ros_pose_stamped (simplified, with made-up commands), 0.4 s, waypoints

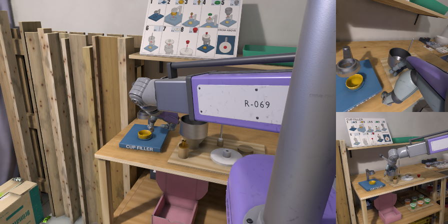R 549 420 921, 35 27 -90, 60 -80 0, 54, tips 15 12 122, 23 81 123, 6 81 123, -9 31 79, -18 32 70. Camera -269 268 1300, 92 15 -36, 17 -99 3
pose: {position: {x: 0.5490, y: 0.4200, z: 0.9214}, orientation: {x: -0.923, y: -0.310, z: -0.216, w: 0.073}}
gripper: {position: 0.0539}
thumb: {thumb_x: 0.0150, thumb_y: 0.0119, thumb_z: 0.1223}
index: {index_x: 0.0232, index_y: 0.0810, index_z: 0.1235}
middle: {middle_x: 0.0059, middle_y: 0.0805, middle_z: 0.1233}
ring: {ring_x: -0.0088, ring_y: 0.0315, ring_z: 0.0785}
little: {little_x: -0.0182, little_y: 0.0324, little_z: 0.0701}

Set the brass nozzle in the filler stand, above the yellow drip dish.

pose: {position: {x: 0.5278, y: 0.3901, z: 0.9306}, orientation: {x: -0.970, y: -0.202, z: -0.129, w: 0.026}}
gripper: {position: 0.0351}
thumb: {thumb_x: 0.0150, thumb_y: 0.0222, thumb_z: 0.1224}
index: {index_x: 0.0232, index_y: 0.0722, index_z: 0.1231}
middle: {middle_x: 0.0058, middle_y: 0.0686, middle_z: 0.1233}
ring: {ring_x: -0.0088, ring_y: 0.0314, ring_z: 0.0781}
little: {little_x: -0.0174, little_y: 0.0327, little_z: 0.0702}
